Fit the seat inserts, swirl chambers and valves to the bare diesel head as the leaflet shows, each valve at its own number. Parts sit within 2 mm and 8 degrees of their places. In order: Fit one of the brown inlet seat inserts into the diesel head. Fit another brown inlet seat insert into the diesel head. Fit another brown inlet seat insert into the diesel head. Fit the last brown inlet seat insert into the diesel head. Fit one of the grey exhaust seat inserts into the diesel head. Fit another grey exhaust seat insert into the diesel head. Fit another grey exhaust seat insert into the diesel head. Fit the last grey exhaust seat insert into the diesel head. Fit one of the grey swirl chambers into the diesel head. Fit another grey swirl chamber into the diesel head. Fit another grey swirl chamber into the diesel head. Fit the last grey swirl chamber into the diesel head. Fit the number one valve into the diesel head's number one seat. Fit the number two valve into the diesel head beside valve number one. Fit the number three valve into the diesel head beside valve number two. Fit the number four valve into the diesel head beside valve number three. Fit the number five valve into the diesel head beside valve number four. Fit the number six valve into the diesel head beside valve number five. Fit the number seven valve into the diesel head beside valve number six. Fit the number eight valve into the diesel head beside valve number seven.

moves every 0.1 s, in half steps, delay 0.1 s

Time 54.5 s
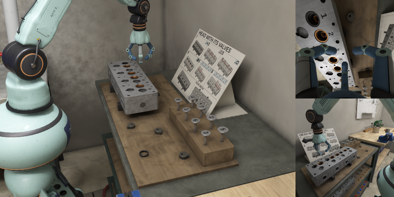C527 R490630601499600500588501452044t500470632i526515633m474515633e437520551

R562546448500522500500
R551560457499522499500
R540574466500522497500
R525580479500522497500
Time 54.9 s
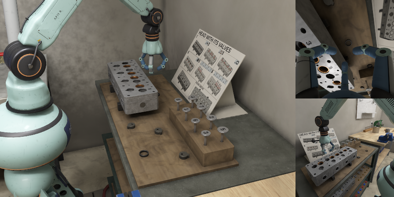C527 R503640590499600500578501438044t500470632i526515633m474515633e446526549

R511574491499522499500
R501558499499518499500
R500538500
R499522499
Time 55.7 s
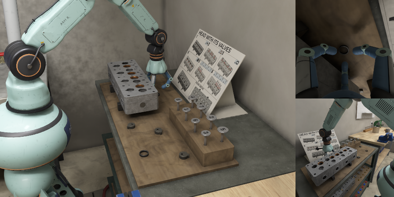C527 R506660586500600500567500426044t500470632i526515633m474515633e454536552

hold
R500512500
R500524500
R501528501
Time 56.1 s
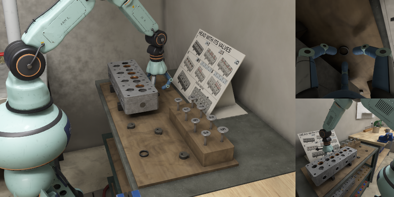C527 R506661587500600500567500426044t500470632i526515633m474515633e455536552

R501526501t500503500i494497500m505497500
R500520500t500509500i490494500m510494500
R500510500t500507500i494496500
R499504499i495497499m502499499
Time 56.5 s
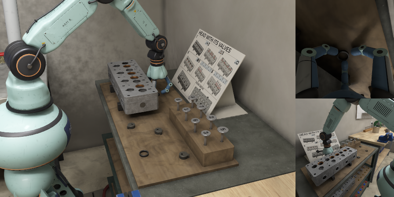C527 R506666587500600500567500426031t500475633i520511633m479512633e457540553

Rt500501498i496498497m505497497
Rt500509494i486492490m514491490
Rt500515490i480488483m522486483
Rt500514492i483491487m519487486
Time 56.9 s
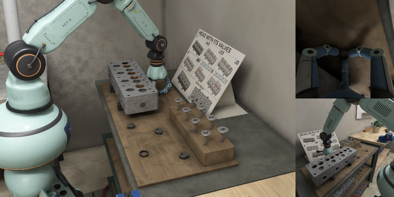C527 R506666587500600500567500426026t500476632i516509631m482512632e457540553

Rt500513493i484492489m516488488
Rt500514492i482492487m516487487
Rt500515490i480491485m518486485
Rt500517489i479490483m519485483
Rt500516490i479491484m518485484
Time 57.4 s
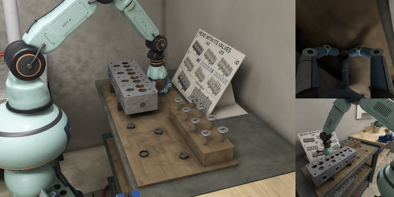C527 R506666587500600500567500426026t500476632i517508631m483512632e457540553

Rt500512493i484493489m513487489
R500496500t500513492i482493488m515486488
R500488500t500514491i481492486m516485486
R500476500t500511493i485494490m512488490
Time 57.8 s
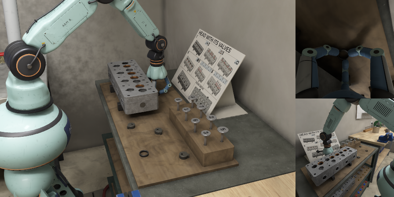C527 R506666587500600500567500426026t500476632i516508631m483512632e457540553

R500462500
R501442501i486495491m511488491
R499426499t500511494
R491416492501490501500i487495491
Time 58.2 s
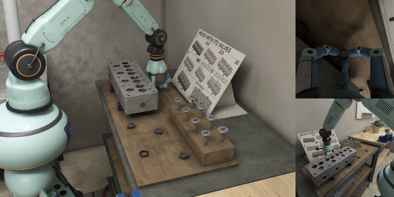C527 R506658587500600500567500426026t500476632i516508631m482512632e454535551

R485414484501482501500t500511493i486494490m512488490
R475418474500478500500
R465422464499476501500t500513492i485493489m514487489
R459432456499478501500t500514491i484493488m516487487
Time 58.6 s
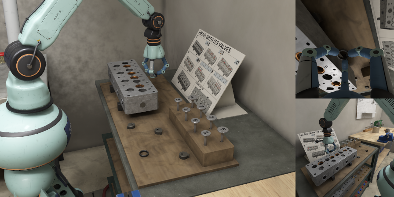C527 R503639583501600501575500434026t500475633i515508631m482511633e445523545

R453442451499478501500i483492487
R446458444499478501500m516486486
R443476441499478501500m516486487
R456512456500478500500
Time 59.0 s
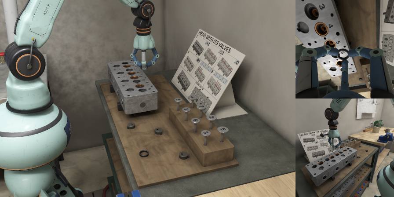C527 R492626573500600500586500448026t500475633i515508631m482511633e432511535

R472540471499478501500
R488544486499486501500t500513492i486493489m514487489
R497534497t500510494i489495493m510489492
R500522500
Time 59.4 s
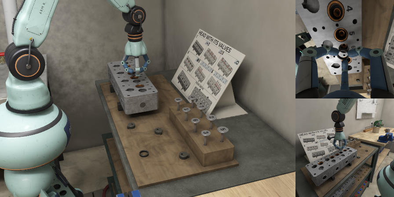C527 R485632566500600500592500461026t500475633i515508631m482511633e430510533

R500512500
Ri489495492
R499502501
hold
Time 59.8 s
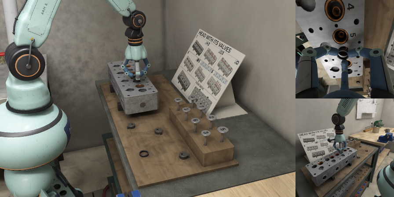C527 R485635566500600500592500461026t500475633i515508631m481510633e432511534

hold
hold
R501504499
R504508498
R504510498
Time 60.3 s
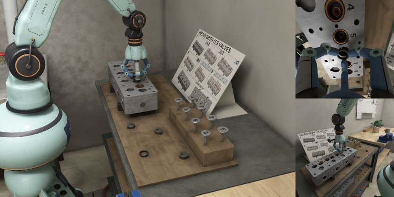C527 R485635566500600500592500461026t500475633i515508631m481510633e432511534

R501510499
R500510500
R500510500
R500508500
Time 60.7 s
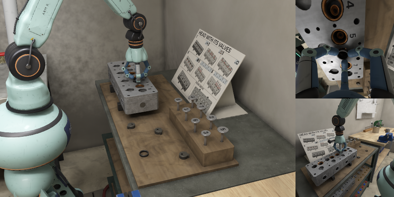C527 R485638566500600500592500461026t500475633i515508631m481510633e434512535

R500506500
hold
hold
hold
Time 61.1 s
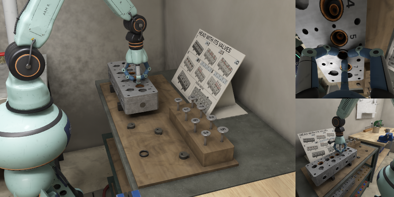C527 R485639566500600500592500461026t500475633i515508631m481510633e434512535

Rt500506497i495497497m505494497
R500498500t500499500i499500500m501500500
Rt500498500i502501500m498501500
Rt500495500i504502500m496502500
Rt500496500
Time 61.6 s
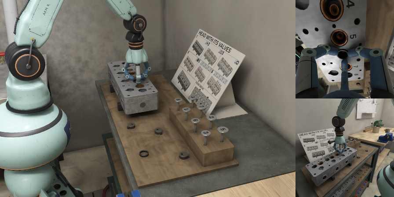C527 R485639566500600500592500461028t500474633i516508631m481511633e434512535

Rt500499500i506504501m497502500
R500498500500498500500t500498499i508505501m496503499
R500486497500490500500t500499500
R500474492500482500500
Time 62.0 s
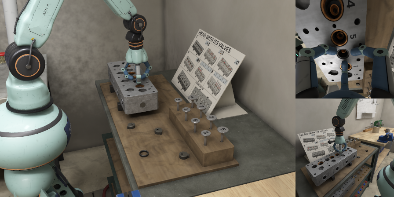C527 R485638566500600500593500463039t500470632i523513632m476513633e434512535

R502468469500478500500
R507468443500478500500i501501501
R510480416500478500500
R514494400500478500500
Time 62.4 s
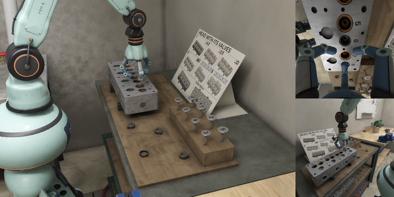C527 R486632556501600500598500478043t500470633i526515632m474515632e430509530

R512506396499478501500
R511514395499476501500
R513518395500476500500
R513522395499478499500
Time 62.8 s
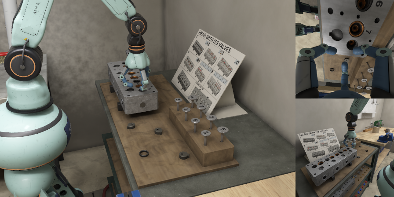C527 R488633534500600501600500496044t500470633i526515633m474515632e429507522

R513526395499478499500
R512528396497478500500
R511530398497478500500
R511532401499478499500
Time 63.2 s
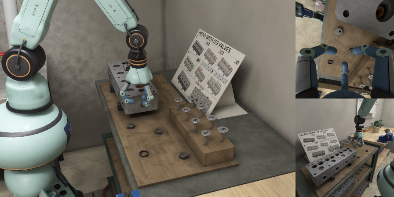C527 R490639510500600501599500513044t500470633i526515633m474515632e434509514

R512536399499478499500
R514538400497478500500
R512542402497478500500
R512546405499476499500
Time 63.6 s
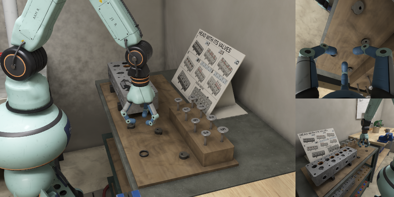C527 R492647488500600501595500530044t500470633i526515633m474515632e441513504

R509546423499476499500
R505544445499480499500
R505536472499488499500
R502528489
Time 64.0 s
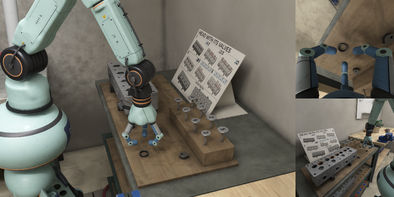C527 R493656473500600501589500545044t500470633i526515633m474515632e449520494

R501518499
R500510500
hold
hold
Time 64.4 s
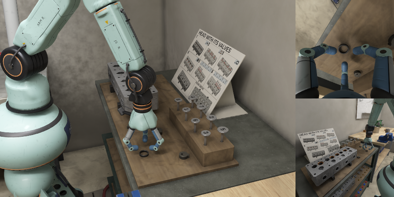C527 R493660473500600500589500546044t500470633i526515633m474515632e451523493

hold
R499512499
R497524497t500502500i499499500
R497528497t500506498i494497497m505497498
R499526499t500506500i496498500m504498500
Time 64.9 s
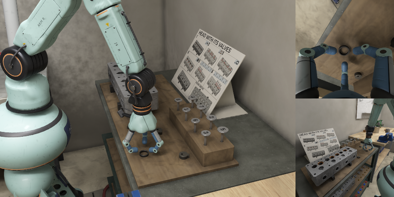C527 R493662472500600500589500546043t500470633i526515633m474515632e453525492

R499520499t500501500i497498500
R500510500t500506497i492495496m508495496
R500504500t500503500i497498500m503498500
R500502500i497498501m503498501
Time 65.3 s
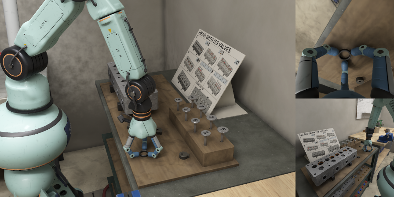C527 R493666472500600500589500546032t500475632i521512632m479512631e455527491

Rt500500501i498499500m502499500
Ri497498499m503499499
Rt500500499
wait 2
R499502499500490500500
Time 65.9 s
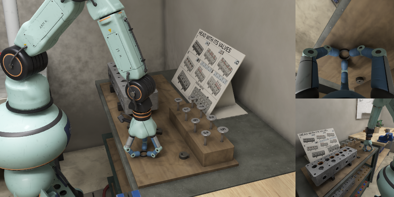C527 R493666472500600500589500545027t500477631i519510631m481510631e455527491

R499500499500482500500
R499496501500480500500
R499488501500480500500t500501500i497499498
R499476507500480500500t500504499i495498497m505497498
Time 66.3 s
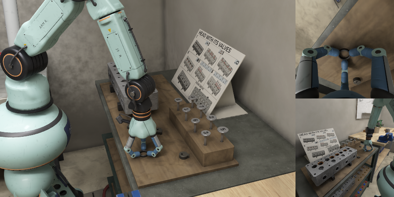C527 R493666472500600500584500555027t500477631i518510631m482511631e455527491

R499466516500478500500t500505499i494497497
R498458534500478500500i493497497m506496497
R499450554500480500500t500506497m506495496
R497444574499480501500i492496496m507494496
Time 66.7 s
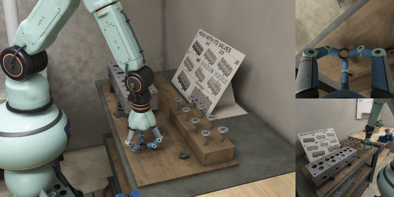C527 R493659476501600500574500567026t500477632i518510631m483511631e451522495

R496444586500480503500t500507496i491496495m508494495
R495446594501480501500m508493495
R496448595503480500500t500508496i490495494m509493494
R496450598501478501500t500509495i489495493m509492493
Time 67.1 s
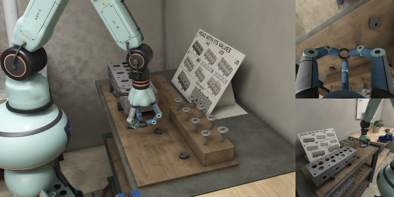C527 R492647494500600499563500578026t500477632i518510632m483511632e442514506

R495454599501480501500i488494493m510492493
R495456599501480501500t500510494i488494492m511491492
R495460599501480501500i487494492
R495464602503480500500t500511493i486493491m512491491
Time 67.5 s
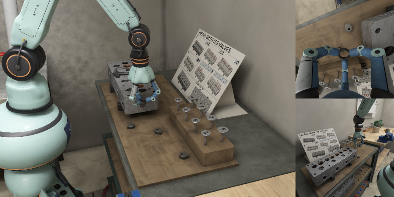C527 R492636516500600499549501587026t500478633i518510632m483511632e434509515

R495470602503478500500
R497486588501478501500t500512493i485493490m513490490
R498502569501480501500t500512492i484492489m514489489
R500516538503480500500t500513492
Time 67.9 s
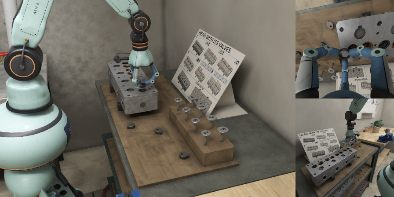C527 R491630537500600499535501594026t500478633i518510632m483511632e430507522

R500524511503480500500i483492488m515488488
R500520500t500514491i483491488
R500512500500496500500i482491487m516487487
R500506500
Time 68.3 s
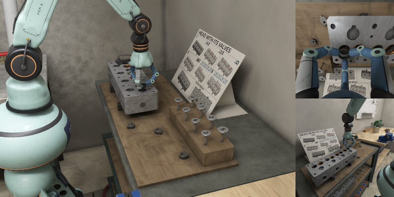C527 R491634542500600500523500597026t500478633i518509632m483511632e433509525

R500504500t500515490i481491486m516487486
hold
hold
hold
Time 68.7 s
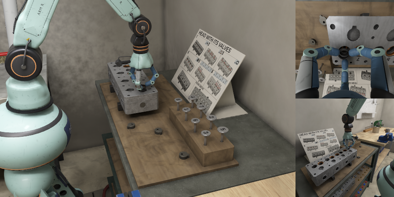C527 R491635542500600500522500598026t500477633i518509632m483511632e434510525

R501502501i482491487m516487487
R501508501
R501510501m515487487
R499510501
R499508501
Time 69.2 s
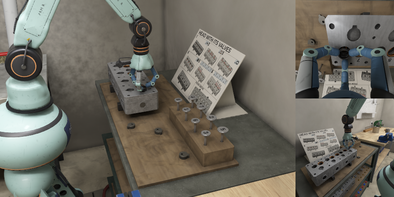C527 R491637542500600500522500598026t500477633i518509632m483510632e435510525

R500508500
R500508500
R500506500
R500504500
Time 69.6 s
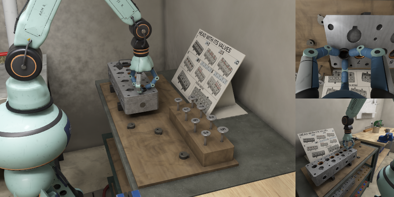C527 R491639542500600500522500598026t500477633i518509632m483510632e436511526

hold
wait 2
R500498500t500508495i490495494m508492494
Rt500500499i499500500m501500500
R500498500t500498500i502501500m498501500
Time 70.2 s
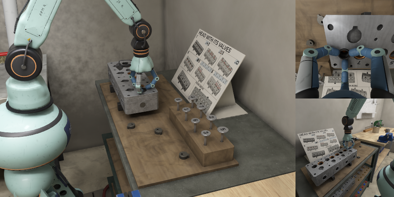C527 R491639542500600500522500598026t500477633i518509632m483510632e436511526

Rt500495500i504502500m496502500
Ri504503500m495503500
Rt500497500i504503500
R500498500500502500500t500497500i505504501m495503501
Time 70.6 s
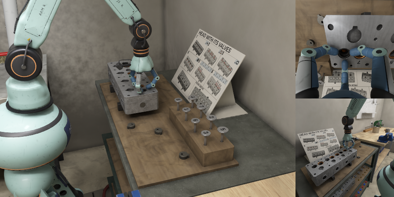C527 R491639542500600500522500598033t500473633i521511632m480512632e436511526

R503488500500514500500t500497500m496502501
R510476501500528500500
R535472503500532500500m498501500
R561476505500532500500
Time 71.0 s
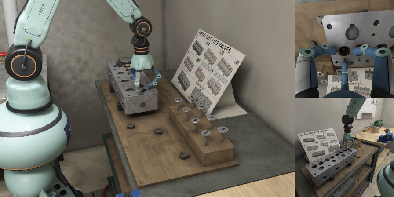C527 R492636543500600500532500595042t500470633i525514633m475515633e435510525

R584488507500532500500
R597500508500532500500
R601512509500532500500
R601522509500532500500
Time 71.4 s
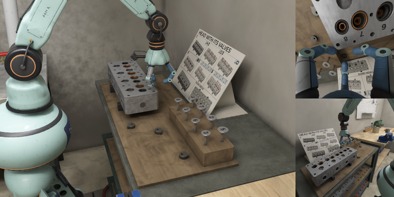C527 R509633544500600500555500584043t500470633i525515633m474515632e444516526

R597532508499532499500
R591542508500532497500
R580556509500532497500
R567570505500532497500
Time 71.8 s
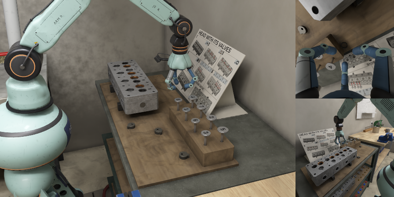C527 R530639545499600500574501568044t500470633i525515633m474515633e459530528

R541572503500532497500
R516566501501530499500
R501550501501518499500
R500532500500506497500
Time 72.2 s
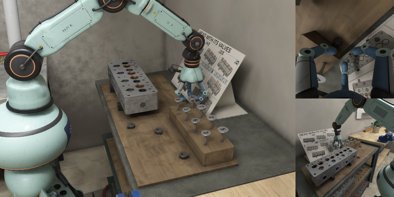C527 R540654546499600500588501548044t500470633i525515633m474515632e469544530

R500518500
R499510499
hold
R500500500
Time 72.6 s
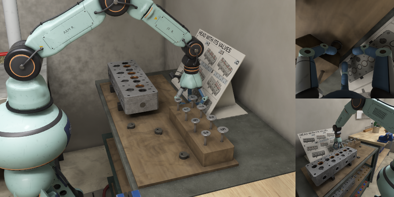C527 R540659545500600500589500546044t500470633i525515633m474515632e470546530

hold
hold
R501510499
R501522499
R501528499
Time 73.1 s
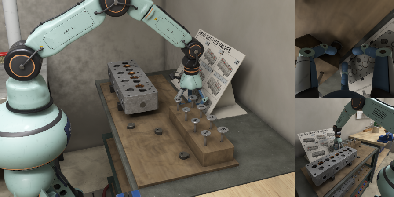C527 R540661545500600500589500546044t500470633i525515633m474515632e471547530

R501528499
R501520499
R500512500
R497506506
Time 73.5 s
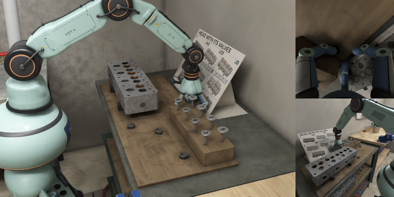C527 R541666545500600500589500546044t500470633i525515633m474515632e473550531

R495504512
R494502519
R491502524
R490502526
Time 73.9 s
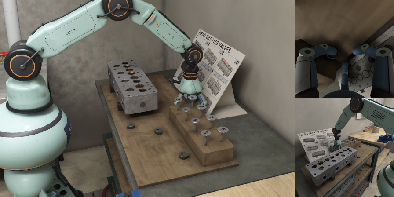C527 R540666548500600500589500546043t500470632i525515633m474515632e472550532

R492500523
R495500520
R496500516
R496500510
